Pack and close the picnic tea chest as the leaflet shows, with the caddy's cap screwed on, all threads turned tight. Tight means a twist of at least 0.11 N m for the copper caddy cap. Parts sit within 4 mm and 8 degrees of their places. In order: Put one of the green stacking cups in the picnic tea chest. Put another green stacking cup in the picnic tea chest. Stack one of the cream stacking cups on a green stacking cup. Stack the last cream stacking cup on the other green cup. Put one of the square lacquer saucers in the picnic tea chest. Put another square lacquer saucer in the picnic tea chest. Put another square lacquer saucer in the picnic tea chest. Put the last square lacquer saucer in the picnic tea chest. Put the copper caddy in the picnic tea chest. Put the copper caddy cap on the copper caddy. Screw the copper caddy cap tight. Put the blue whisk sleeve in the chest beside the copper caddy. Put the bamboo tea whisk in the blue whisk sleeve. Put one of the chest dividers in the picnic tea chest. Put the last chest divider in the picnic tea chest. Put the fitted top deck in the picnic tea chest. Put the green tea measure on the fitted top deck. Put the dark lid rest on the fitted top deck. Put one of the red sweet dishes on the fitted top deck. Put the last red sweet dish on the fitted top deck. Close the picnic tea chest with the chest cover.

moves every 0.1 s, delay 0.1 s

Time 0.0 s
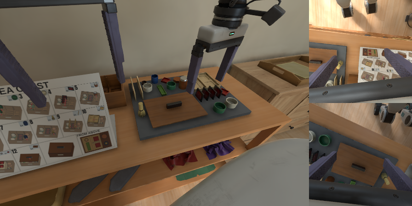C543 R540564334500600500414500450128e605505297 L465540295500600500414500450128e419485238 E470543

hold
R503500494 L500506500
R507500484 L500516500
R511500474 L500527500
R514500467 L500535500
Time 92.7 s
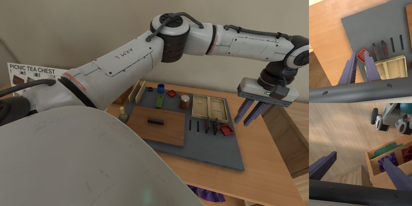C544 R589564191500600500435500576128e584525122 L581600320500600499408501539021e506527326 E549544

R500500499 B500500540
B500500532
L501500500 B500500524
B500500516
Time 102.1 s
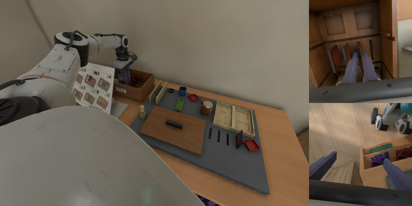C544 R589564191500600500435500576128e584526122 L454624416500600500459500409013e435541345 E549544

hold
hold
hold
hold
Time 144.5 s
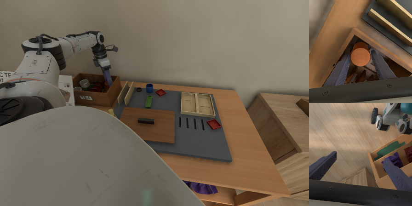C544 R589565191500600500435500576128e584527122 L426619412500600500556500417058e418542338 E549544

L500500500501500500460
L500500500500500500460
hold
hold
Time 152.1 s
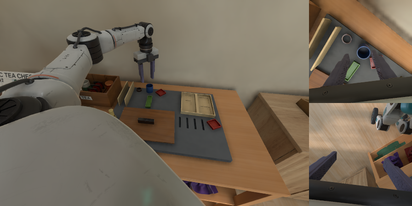C544 R589565191500600500435500576128e584527122 L488611409500600500581500559061e445541347 E549544

L502504500
hold
hold
L500508500
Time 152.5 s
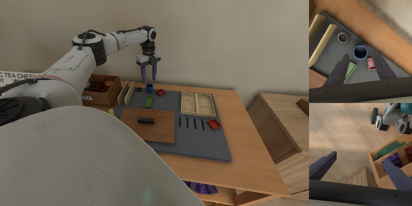C544 R589565191500600500435500576128e584527122 L490613408500600500580500559061e447542347 E549544

L500516500500500499500
L500520500
L499520500
L500517500
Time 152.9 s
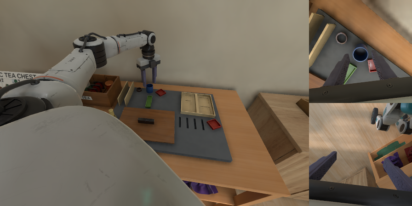C544 R589565191500600500435500576128e584527122 L490619408500600500580500560061e447544347 E549544

L500513500
L500507500
hold
hold
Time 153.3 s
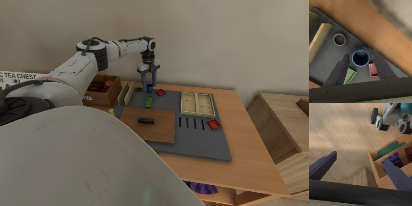C544 R589565191500600500435500576128e584527122 L490625408500600500580500559061e448547347 E549544

L500500500500500500460
L500500500500500500460
L500500500500500500460
hold
L500500500500500500460
L500500500500500500490
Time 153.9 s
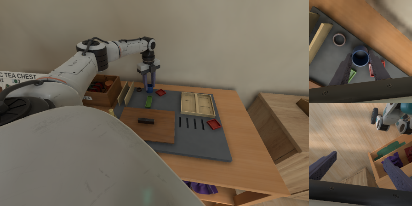C544 R589565191500600500435500576128e584527122 L490625408501600500580500559045e448547347 E549544

L500500500500500500490
L500500500500500500490
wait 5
L500490500
L500480498
L502476486500503500500e484486500
L506477473500507500500
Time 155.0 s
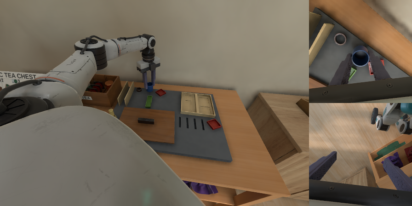C544 R589565191500600500435500576128e584527122 L490621408501600500580499559045e447545347 E549544

L507477464499509501500
L507475461499509500500
L506468468499507500500
L504461478498505500500
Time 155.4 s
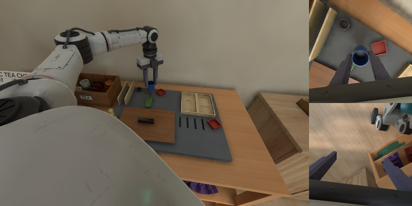C544 R589564191500600500435500576128e584526122 L493610394500600501587499549045e435540345 E549544

L503464486498504500500
L502473491
L501485495
L501495498
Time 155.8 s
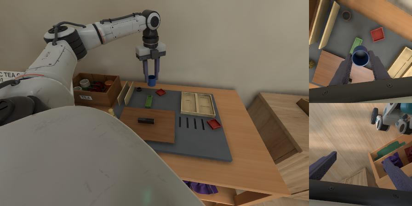C544 R589564191500600500435500576128e584526122 L494595387500600500590500544045e433536344 E549544

hold
hold
hold
B500500495
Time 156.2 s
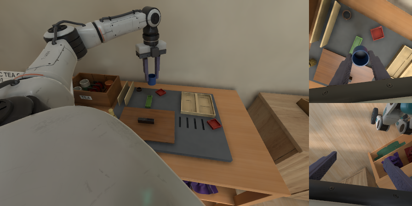C544 R589564191500600500435500576128e584526122 L494594386500600499590500544045e433536344 E549544

B500500485
B500500474
R500500499 B500500464
R500500499 L501500500501501501500 B500500455
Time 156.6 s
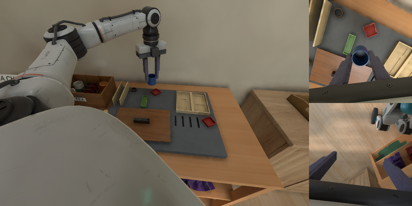C544 R589564191500600500435500576128e585526123 L494594386500600499590500544045e431536343 E549544

B500500446
L501499499500500500500 B500500439
R500500499 L501499500 B500500433
B500500428
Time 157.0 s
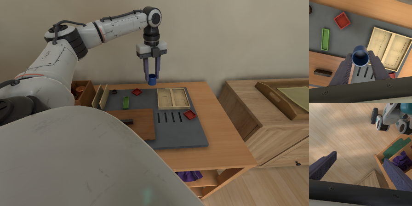C544 R589564190500600500435500576128e586527124 L495594386500600500590500544045e430536343 E549544

B500500425
B500500423
L500500500 B500500422
B500500423
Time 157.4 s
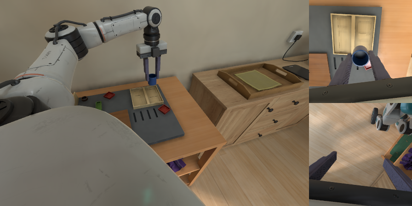C544 R589564190500600500435500576128e587527125 L495594387500600499590501544045e430536343 E549544

B500500426
B500500430
B500500435
B500500441
